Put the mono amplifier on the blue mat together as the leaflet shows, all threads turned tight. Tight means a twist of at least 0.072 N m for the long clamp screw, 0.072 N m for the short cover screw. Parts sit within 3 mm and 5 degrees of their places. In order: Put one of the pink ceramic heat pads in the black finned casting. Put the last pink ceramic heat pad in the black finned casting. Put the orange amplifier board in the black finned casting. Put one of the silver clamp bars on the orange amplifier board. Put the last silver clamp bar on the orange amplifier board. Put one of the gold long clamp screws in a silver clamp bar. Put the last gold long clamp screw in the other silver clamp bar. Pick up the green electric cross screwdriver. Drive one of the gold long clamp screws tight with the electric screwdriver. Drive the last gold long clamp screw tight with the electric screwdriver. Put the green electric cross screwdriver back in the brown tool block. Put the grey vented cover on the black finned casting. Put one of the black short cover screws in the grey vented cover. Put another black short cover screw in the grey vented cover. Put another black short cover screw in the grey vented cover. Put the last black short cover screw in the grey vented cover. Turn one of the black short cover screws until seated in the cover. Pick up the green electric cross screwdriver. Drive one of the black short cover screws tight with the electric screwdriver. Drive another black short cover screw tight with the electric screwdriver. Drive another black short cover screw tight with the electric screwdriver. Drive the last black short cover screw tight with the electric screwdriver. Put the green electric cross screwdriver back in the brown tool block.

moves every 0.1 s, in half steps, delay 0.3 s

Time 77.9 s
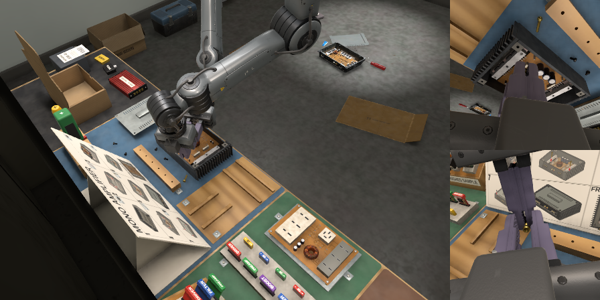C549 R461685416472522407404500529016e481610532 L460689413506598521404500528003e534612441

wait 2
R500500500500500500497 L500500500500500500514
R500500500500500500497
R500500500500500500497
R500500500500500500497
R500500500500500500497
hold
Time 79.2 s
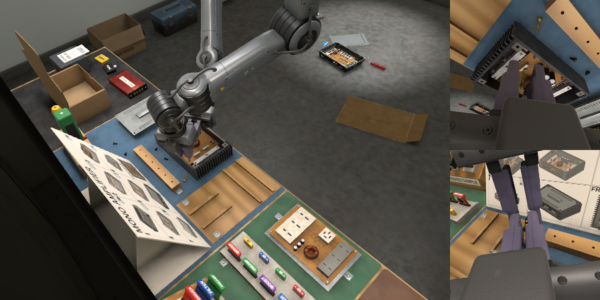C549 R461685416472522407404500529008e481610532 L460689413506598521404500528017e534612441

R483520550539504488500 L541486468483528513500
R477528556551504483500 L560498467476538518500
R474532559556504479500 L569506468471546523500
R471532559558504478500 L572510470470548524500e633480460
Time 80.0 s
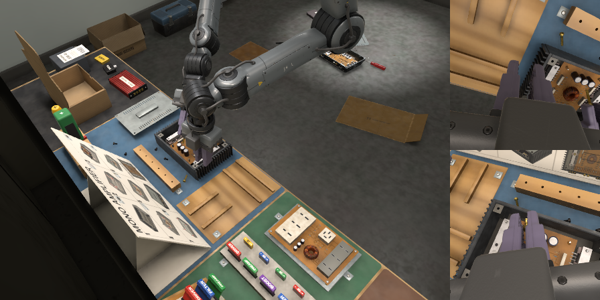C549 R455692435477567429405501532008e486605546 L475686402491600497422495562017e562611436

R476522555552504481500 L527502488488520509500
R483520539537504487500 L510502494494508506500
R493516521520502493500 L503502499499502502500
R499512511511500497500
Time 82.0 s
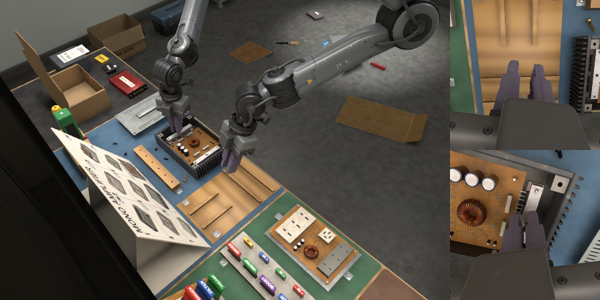C549 R446707454496600492407500538008e477611533 L490688397471594483449500586017e587599420

hold
hold
R503504504
R502502505
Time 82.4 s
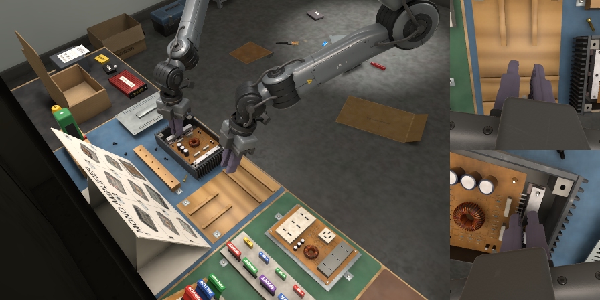C549 R446709454496600492407500538008e477611532 L490688397471594483449500586017e587599420

R499502506
R496502502
R496502500
R498502496
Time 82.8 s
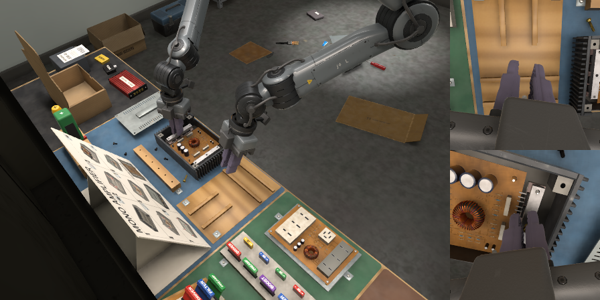C549 R447709454496600491407500538008e478611532 L490688397471594483449500586017e587599420

R498502495
R500502496
R502502497
R504502497
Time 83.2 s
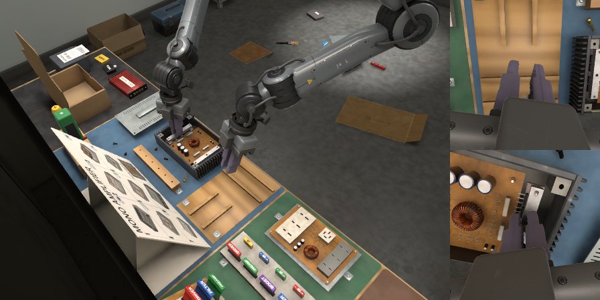C549 R446709454496600492408500538008e477611531 L490688397471594483449500586017e587599420

R504502500
R505502503
R502502505
R497502505
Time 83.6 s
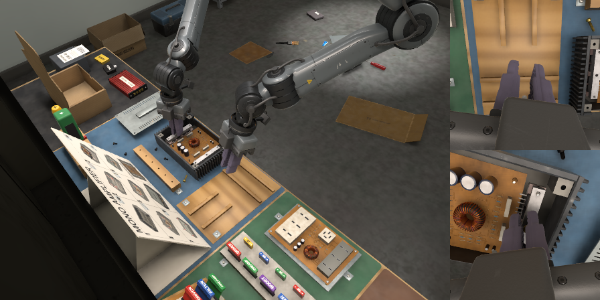C549 R446709453496600492407499538008e477611531 L490688397471594483449500586017e587599420

R496500502499500497497
R496500500 L500500500
hold
R497500498
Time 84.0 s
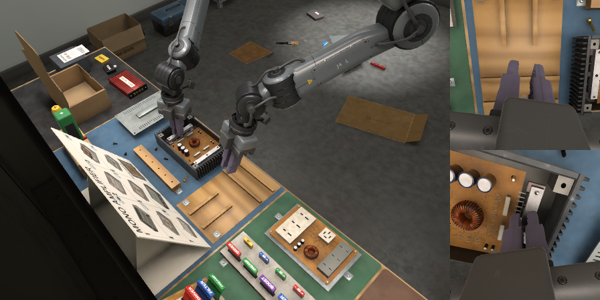C549 R447709454496600491407500538008e477611532 L490688397471594483449500586017e587599420

hold
R497500498
R497500498
hold
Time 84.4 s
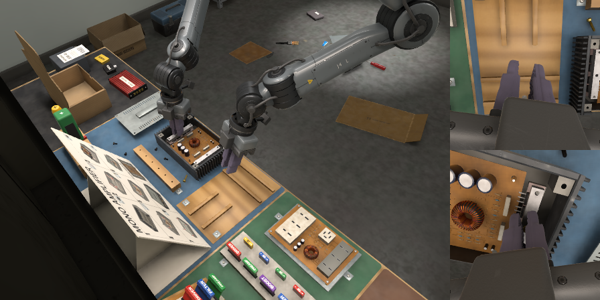C549 R447710454497600492407500538008e478611531 L490688397471594483449500586017e588599420

hold
R497500498499500502510
R497500498499500502509
hold
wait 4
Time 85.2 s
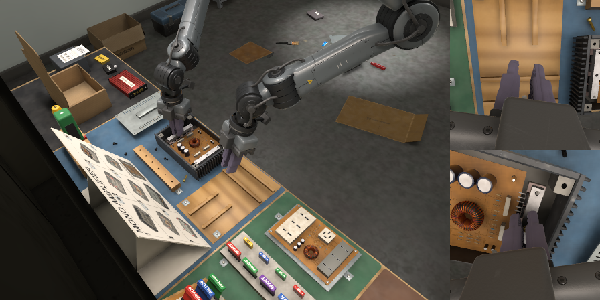C549 R447710454497600491407500538009e478611532 L490688397471594483449500586017e587599420

hold
hold
R500486500 L489504503501498498509
R496468502 L475512507503496495500
R479450518496506502500 L453522515508490491500
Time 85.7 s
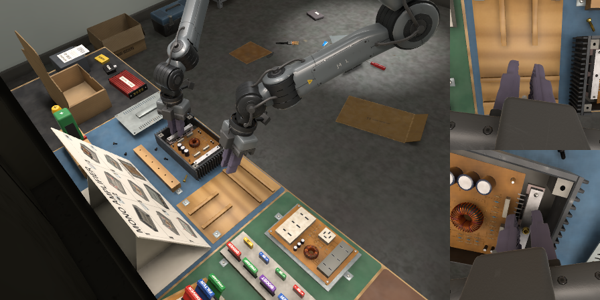C549 R446710454496600491407500538017e477611531 L490688397471594483449500586017e587599420

R458442534490512506500 L434530520511486488500
R434446552483518509500e542476551 L418536527513482485500
R419454562480522512500 L413540529514480480500
R421460563480522512500 L409540527515480481500
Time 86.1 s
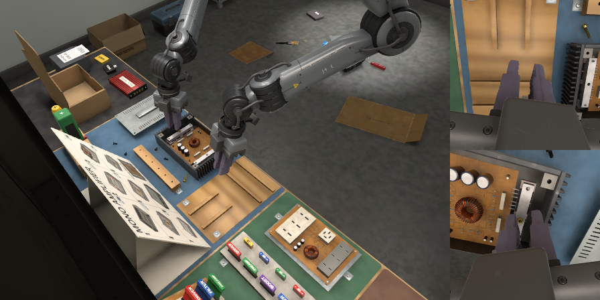C549 R443701456495599489409500541017e478610536 L483692399477596485444499583018e580603421

R426464557482520511500 L411540528515482481500
R447474541486514508500 L422540525513484482500
R467484525493510505500 L435540521510486487500
R486492513496506502500 L466536511506492494500
